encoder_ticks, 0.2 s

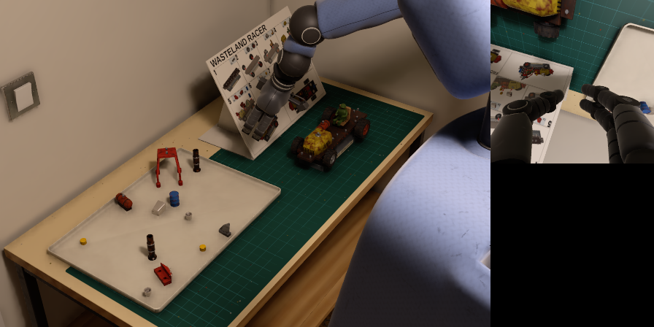R joints 107 48 -124 103 -49 -16 24, 890 -328 145, 47 3 -88, -42 88 -20, 29, tips 0 -27 177, 15 25 178, -15 25 179. Torso joints 786. Base. Camera -299 648 1151, 63 -50 -59, -62 -78 -1
3261,2590,640,3221,1493,1871,2317,29,0,-27,177,15,25,178,-15,25,179,786,0,0,2048

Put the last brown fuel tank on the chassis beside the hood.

3240,2602,653,3224,1580,1891,2065,29,0,-27,177,15,25,178,-15,25,179,785,0,0,2048
